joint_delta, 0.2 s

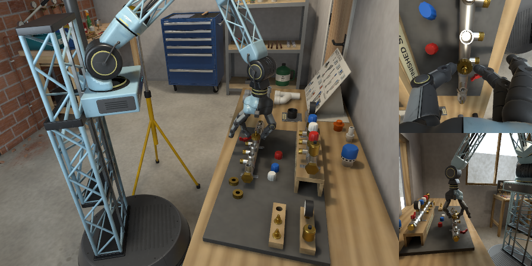R joints -11 47 -32 113 44 35 153, 628 -141 112, -4 2 -100, -91 40 5, 38, tips 0 -32 176, 30 97 174, 0 29 178, -30 97 175. Torso joints 585. Base. Camera 303 -1137 733, 8 86 -51, 99 -13 -7

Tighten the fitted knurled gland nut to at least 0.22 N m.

R518494528499460484393503t500499500i500505498m500502500r500505498 B500500500
